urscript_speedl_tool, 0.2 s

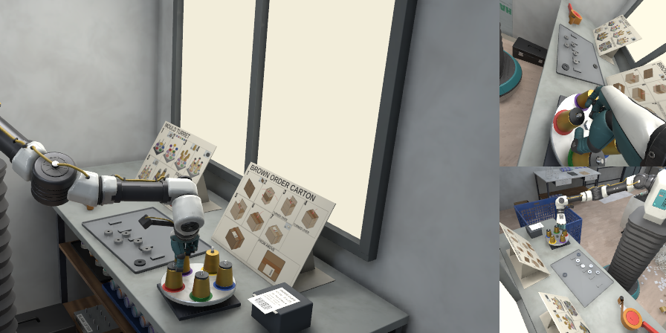R -145 712 1275, 0 100 0, -18 0 98, 28, tips 16 17 107, 16 76 108, 6 43 74, -10 40 65, -22 39 59. Base. Camera 827, 2 31 95, 100 -7 0

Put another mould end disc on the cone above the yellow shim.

speedl(in_tool([0.012, 0.090, -0.123, 0.00, 0.00, 0.00]), a=5)
rq_move(183)
set_thumb([0.000, 0.000, 0.000])
set_index([0.000, 0.000, 0.000])
set_middle([0.000, 0.000, 0.000])
set_ring([0.000, 0.000, 0.000])
set_little([0.000, 0.000, 0.000])
set_base([0.000, 0.000, 0.00])
